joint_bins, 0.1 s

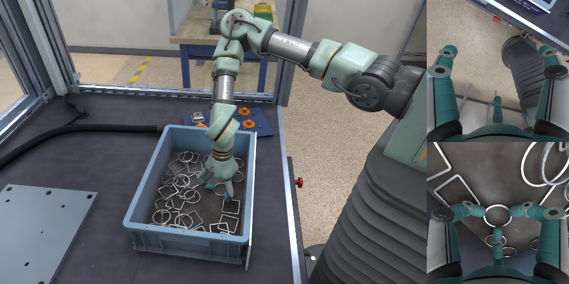R joints -9 99 -30 124 -122 62 -45, 267 -470 14, 0 1 -100, -41 -91 -1, 44, tips 0 -31 133, 26 15 132, -26 15 132. L joints 120 25 -94 89 -105 123 -68, 481 108 378, 0 0 -100, 0 -100 0, 142, tips 0 82 147, 71 -41 147, -71 -41 147. Torso joints 382. Base. Camera 702 -100 703, -55 -51 -65, -68 74 0

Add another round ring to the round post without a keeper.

128 129 128 129 128 128 129 52 128 128 128 128 128 128 128 128 128 128 128 128 128 128 128 128 255 128 128 128 128 128 128 128 128 128 128 128 128 128
